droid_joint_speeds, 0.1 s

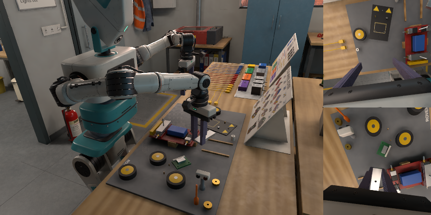R joints 107 11 -111 77 -70 77 -5, 508 -33 100, 1 0 -100, -91 41 -1, 32. L joints 119 71 -101 126 107 -98 -125, 339 295 176, 0 0 -100, -1 -100 0, 116. Torso joints 370. Base. Camera 732 -789 658, -41 79 -46, 90 43 -5

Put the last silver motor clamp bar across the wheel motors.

[0.20, -0.15, 0.29, 0.26, 0.10, 0.21, -0.58, 1.00, 0.00, 0.00, 0.00, 0.00, 0.00, 0.00, 0.00, 0.09, -0.002, 0.000, 0.000, 0.00]
